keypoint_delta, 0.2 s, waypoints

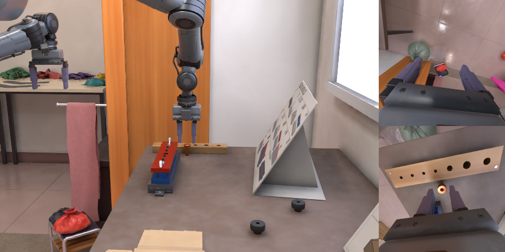R -8 403 1383, 0 100 0, 100 0 -6, 38. L -481 217 1406, 0 100 0, -100 0 -5, 94. Base. Camera 466, 0 25 97, 100 0 0

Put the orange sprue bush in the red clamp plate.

R500508501 L500500500 B500500500
